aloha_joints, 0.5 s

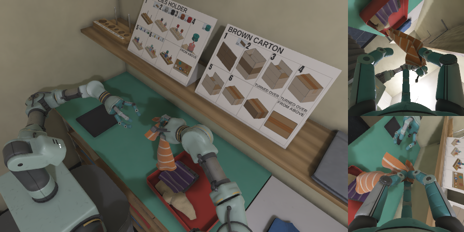R joints 121 46 -96 113 141 -48 55, 460 -26 394, 20 82 -54, 88 9 46, 1, tips 0 -5 148, 7 6 146, -8 9 148. L joints 59 68 -48 115 -62 57 14, 453 170 277, 19 -94 -30, 97 14 18, 63, tips 0 40 147, 34 -20 147, -34 -20 147. Torso joints 294. Base. Camera 47 -437 1043, 53 46 -71, 70 -71 6
[1.024, 1.187, -0.834, 2.006, -1.077, 1.001, 0.251, 0.44, 0.000, 0.040, 0.147, 0.034, -0.020, 0.147, -0.034, -0.020, 0.147, 2.107, 0.811, -1.672, 1.967, 2.455, -0.831, 0.954, 0.01, 0.000, -0.005, 0.148, 0.007, 0.006, 0.146, -0.008, 0.009, 0.148, 0.294, 0.000, 0.000, 0.000]

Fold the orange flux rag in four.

[1.067, 1.154, -0.838, 2.048, -1.168, 0.963, 0.223, 0.52, 0.000, 0.045, 0.147, 0.039, -0.023, 0.147, -0.039, -0.023, 0.147, 2.142, 0.829, -1.706, 2.005, 2.389, -0.785, 1.024, 0.28, 0.000, 0.025, 0.126, -0.024, -0.014, 0.118, 0.026, -0.015, 0.117, 0.294, 0.000, 0.000, 0.000]
